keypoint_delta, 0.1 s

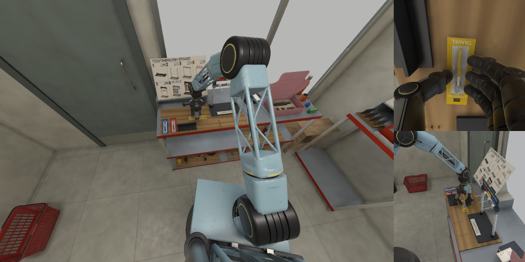R -4 806 716, 0 100 0, -10 0 100, 21, tips 0 -23 175, 30 22 177, 0 21 178, -30 20 177. Base. Camera 843, 0 82 57, 100 0 0

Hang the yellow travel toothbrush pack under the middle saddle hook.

R506476495497501524498500494t500510496i500496499m500493497r500495498 B500500500
